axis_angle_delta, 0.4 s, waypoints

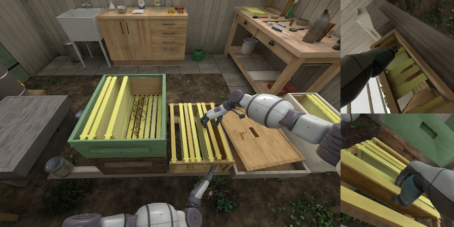R 744 -268 682, 0 3 -100, -2 100 3, 37, tips 21 29 153, 30 86 154, 6 87 155. L 492 -141 587, 96 28 -3, -28 96 8, 36, tips 72 -128 92, 37 -177 120, 11 -191 123. Base. Head 0 49. Camera 200 1 1420, 66 0 -75, 0 -100 0

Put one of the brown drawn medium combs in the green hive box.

right position: -0.2 -0.1 -1.4; rotation: -1.00 -0.03 0.08 1.5; gripper: 4.1; thumb: 0.0 0.0 0.0; index: 0.0 0.7 0.1; middle: 0.0 0.1 0.1
left position: 0.6 0.2 0.7; rotation: -0.33 -0.12 0.94 3.0; gripper: 2.1; middle: -1.1 1.0 1.0
base: 0.0 0.0 0.0
